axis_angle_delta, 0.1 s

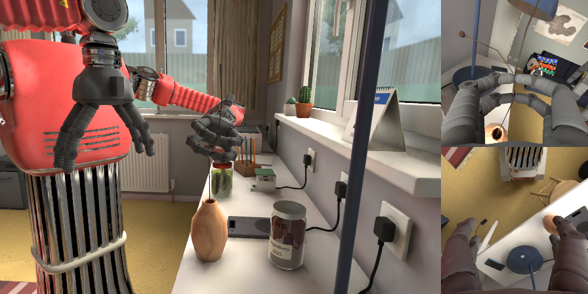R 440 -95 253, 0 0 -100, 0 100 0, 126, tips 18 -74 147, 18 74 147, -18 74 147, -18 -74 147. L 550 62 258, 59 -79 -17, -72 -61 33, 0, tips 18 8 130, 18 -7 130, -18 -7 130, -18 7 130. Camera 877 -311 363, -62 76 -20, 77 64 2

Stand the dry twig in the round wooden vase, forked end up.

right position: 0.0 0.0 0.0
left position: -0.4 0.5 -3.0; thumb: 0.0 -0.1 -0.1; index: 0.0 0.3 -0.2; middle: 0.0 0.5 -0.4; ring: 0.0 -0.5 -0.2
